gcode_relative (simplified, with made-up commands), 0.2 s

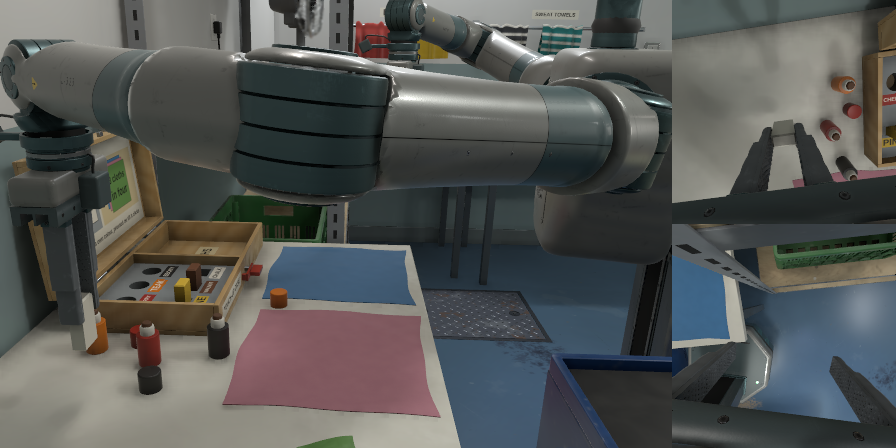R 418 -313 219, 0 0 -100, 0 -100 0, 128. L 649 464 128, 1 -1 -100, 25 -97 1, 29. Base. Camera 201 959 426, 26 -92 -31, -96 -28 1

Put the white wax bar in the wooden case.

T2 G91 G1 X2.9 Y-35.1 Z4.0 A0.0 B0.0 C0.0 S24.8
